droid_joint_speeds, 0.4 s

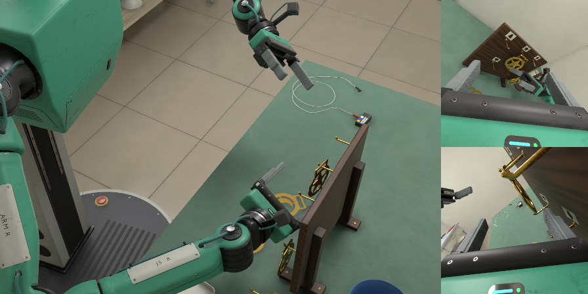R joints 44 43 -57 98 -44 26 -51, 641 -71 174, 35 94 -6, 82 -34 -46, 94. L joints 115 58 -129 131 -16 -28 -27, 576 130 292, 72 -65 -23, -40 -66 64, 110. Torso joints 616. Camera 746 -827 1064, -24 65 -72, 94 34 0

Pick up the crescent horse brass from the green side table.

[-0.12, 0.26, 0.00, 0.34, -0.05, -0.06, 0.00, 0.15, 0.00, 0.01, 0.00, 0.00, 0.00, 0.01, 0.00, 0.00, 0.000]
